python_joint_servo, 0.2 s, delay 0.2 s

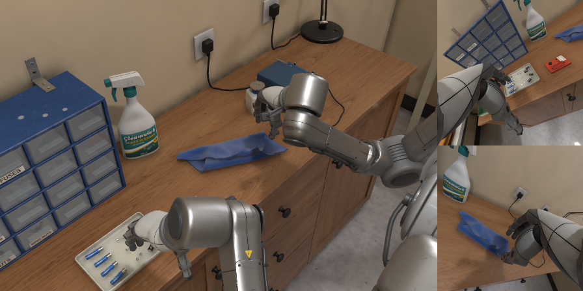R joints 21 -1 -40 115 -35 -115 59, 533 -82 172, 12 -7 -99, 84 -53 14, 42, tips 14 22 134, 25 80 135, 6 80 135, -11 80 131. L joints 2 43 -12 139 25 -91 39, 484 339 162, 0 0 -100, -100 0 0, 104, tips 9 10 133, 25 -112 135, 6 -113 135, -11 -113 131. Torso joints 796. Base. Camera 93 648 904, 46 -56 -69, -79 -62 -2
right.servo_j([0.373, -0.024, -0.704, 2.001, -0.602, -2.012, 1.034])
right.gripper.move(0.042)
right.move_thumb(0.014, 0.022, 0.134)
right.move_index(0.025, 0.080, 0.135)
right.move_middle(0.006, 0.080, 0.135)
right.move_ring(-0.011, 0.080, 0.131)
left.servo_j([0.034, 0.758, -0.205, 2.432, 0.443, -1.585, 0.674])
left.gripper.move(0.104)
left.move_thumb(0.009, 0.010, 0.133)
left.move_index(0.025, -0.112, 0.135)
left.move_middle(0.006, -0.113, 0.135)
left.move_ring(-0.011, -0.113, 0.131)
torso.move(0.796)
base.move(0.000, 0.000, 0.000)

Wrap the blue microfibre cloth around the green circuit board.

right.servo_j([0.372, -0.025, -0.705, 1.998, -0.611, -2.010, 1.027])
right.move_thumb(0.013, 0.021, 0.135)
right.move_index(0.025, 0.080, 0.136)
right.move_ring(-0.011, 0.079, 0.132)
